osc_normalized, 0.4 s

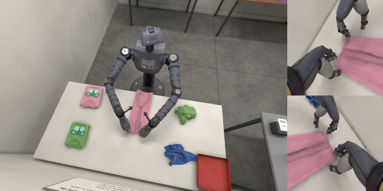R 695 -83 74, -7 3 -100, 82 57 -4, 42, tips 14 18 125, 21 76 125, 4 76 126, -13 76 122, -28 78 110. L 723 67 65, -6 -2 -100, -76 65 4, 43, tips 15 -18 124, 21 -76 126, 4 -76 126, -13 -76 122, -27 -78 109. Base. Camera 929 98 1298, -41 -7 -91, -18 98 1

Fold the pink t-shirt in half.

[0.228, 0.134, -0.182, 0.005, 0.016, -0.081, 0.05, 0.000, -0.013, 0.000, 0.000, 0.008, 0.000, 0.000, 0.006, 0.000, 0.000, 0.007, 0.000, 0.001, 0.013, 0.000, 0.084, -0.023, -0.145, -0.001, 0.019, 0.212, 0.06, -0.001, 0.006, 0.000, 0.000, -0.006, 0.000, 0.000, -0.006, 0.000, 0.000, 0.000, 0.000, 0.000, -0.008, 0.000, 0.000, 0.000, 0.000]
